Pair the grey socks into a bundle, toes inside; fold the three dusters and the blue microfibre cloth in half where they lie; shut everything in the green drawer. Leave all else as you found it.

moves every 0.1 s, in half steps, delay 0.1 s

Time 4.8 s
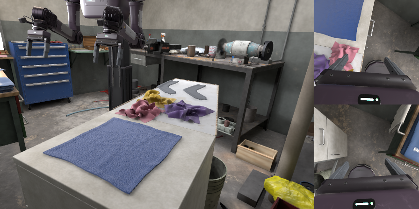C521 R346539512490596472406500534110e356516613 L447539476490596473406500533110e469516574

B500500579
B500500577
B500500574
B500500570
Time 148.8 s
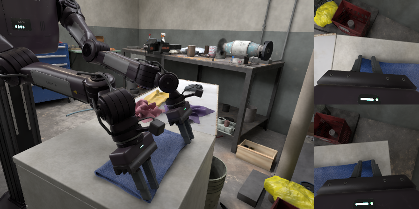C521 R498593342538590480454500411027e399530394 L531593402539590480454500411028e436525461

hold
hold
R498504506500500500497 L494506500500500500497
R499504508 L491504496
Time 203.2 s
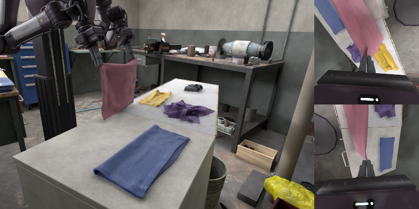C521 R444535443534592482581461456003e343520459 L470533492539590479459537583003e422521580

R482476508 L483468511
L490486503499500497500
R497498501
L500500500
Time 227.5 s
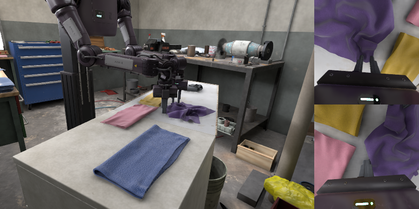C521 R511594471500600500600500506000e423531482 L528594506500600500402500518017e464534570

L497502501500500500497
hold
L499502502500500500497
hold
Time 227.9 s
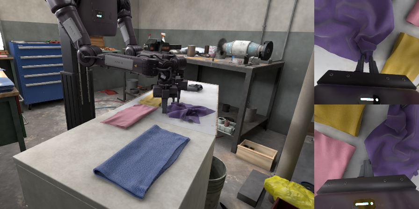C521 R511594471500600500600500506000e423531482 L528594506500600500402500518011e464534570

L497502501500500500497
hold
L497502501500500500497
hold
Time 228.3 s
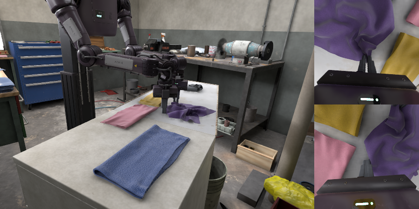C521 R511594471500600500600500506000e423531482 L528594506501600500402501518003e464534570

hold
hold
hold
L497502501500500500507
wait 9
R491504496 L499488504
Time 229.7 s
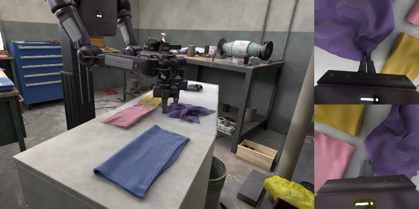C521 R511594471500600500600500506000e423531482 L528594506501600500402501518003e464534570

R484504492 L500472506
R479502488 L501468509
R479502488 L501474509
R481504488 L503484510502506501500
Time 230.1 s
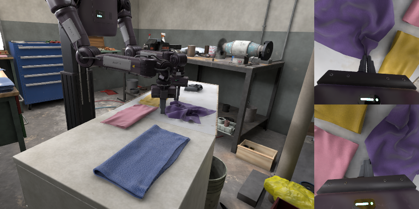C521 R508594469501600500600499506000e421532482 L529589508501600500402501518003e463534571

R482504491 L504490512502510501500
R482502491 L505492515500512500500
R481502488 L507494516500512500500
R481504488 L506494517500512500500
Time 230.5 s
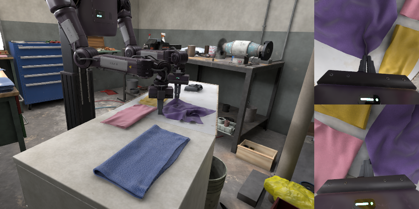C521 R505594467501600500600499506000e419534482 L530587510500600500403500525003e463535571

R481504488 L506496517500512500500
R480502490 L507498520500512500500
R482502491 L509498521500512500500
R488504493
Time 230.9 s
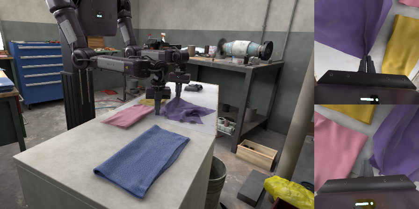C521 R502594464501600500600499506000e416535482 L532587514500600500406500534003e463535572

L500498504500502500500
hold
hold
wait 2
R496482500499500502532 L497500497
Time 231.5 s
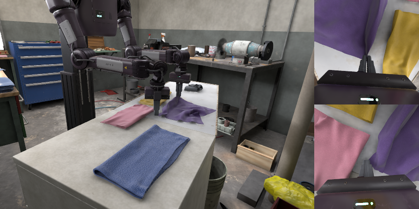C521 R501594464501600500600499506000e415535482 L533587515500600500407500536003e463535573

R496466500499502502500 L494502493
R501468503500514500500 L493502491
R502482505500526500500 L494502493
R503490503500532500500
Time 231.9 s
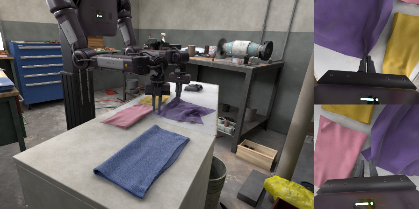C521 R502589464500600500600500499021e416535485 L532587514500600500407500536003e463535572

R505494504500532500500
R507494503500532500500 L497500501
R509494504500532500500
R511496504500532500500
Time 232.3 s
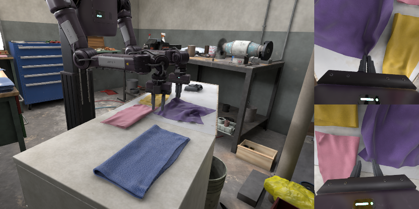C521 R503588464500600500597500474032e417535485 L532588513500600500407500536003e463535572

R514498503500530500500
R508498501500518500500
R501498503500506500500
R497498501
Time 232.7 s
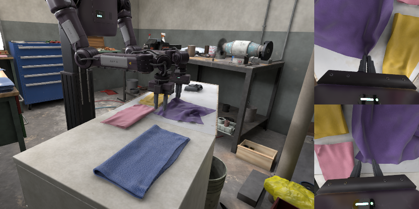C521 R506588465499600500590501457032e419534485 L532588514500600500407500536003e463535572

hold
hold
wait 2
R491506507498506499495
R482510512500514500500
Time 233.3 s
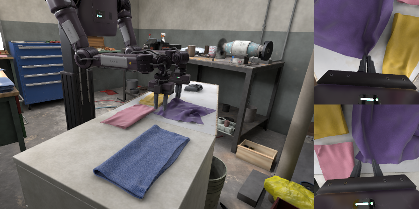C521 R506588465500600500590500457032e419534485 L532588514500600500407500536003e463535572

R482512512500516500500
R488510508501514498500
R491514505500508500500
R497512503
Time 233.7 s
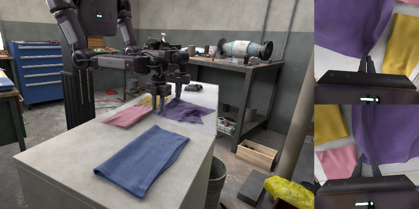C521 R502591467500600500585500447027e415536486 L532588514500600500407500536003e463535572

R497510501
R498510499
R497512501
R499510502
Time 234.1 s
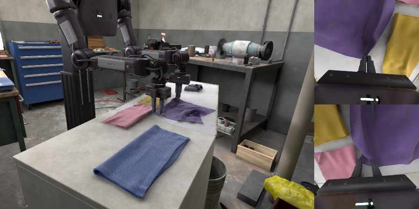C521 R502594467499600500585500447027e415536485 L532588514500600500407500536003e463535572

R497506501
hold
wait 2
R497504501500500500497
hold
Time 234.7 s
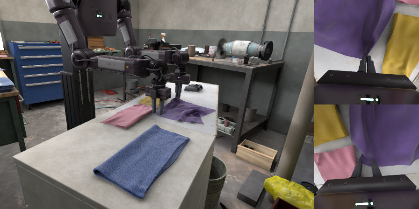C521 R503594467500600500585500447027e415536485 L532588514500600500407500536003e463535572

hold
hold
R496504500500500500497
hold
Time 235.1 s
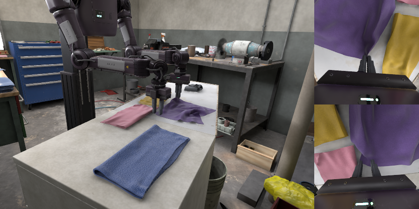C521 R503594467500600500585499447021e414536485 L532588514500600500407500536003e463535572

R495504502501500503497
hold
R497504501500500500497
hold
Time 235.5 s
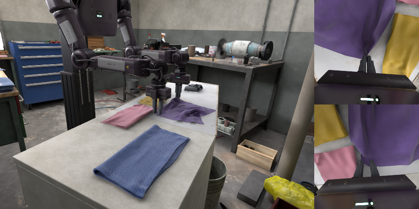C521 R503594467500600500585500447016e415536485 L532588514500600500407500536003e463535572

R495504502500500500497
hold
R496504500501500503497
hold
